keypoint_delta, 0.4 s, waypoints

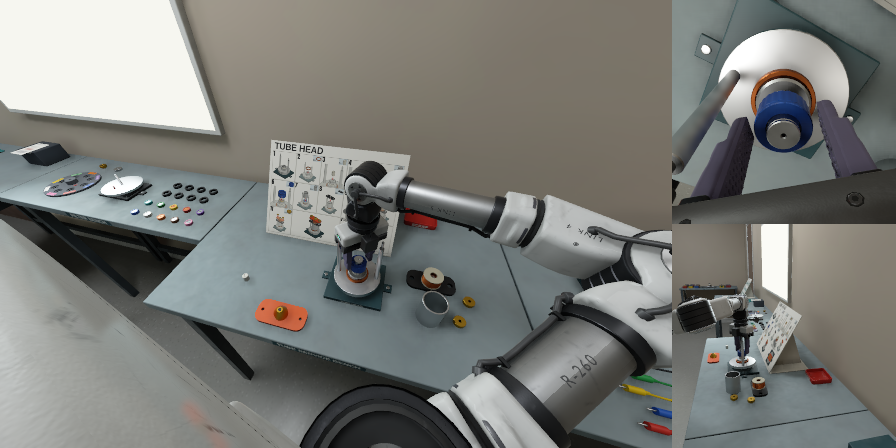R 57 447 354, 0 100 0, 90 0 43, 50. Base. Camera 544, 0 68 74, 100 0 0

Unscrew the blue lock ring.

R499500500538501515463501485 B500500500
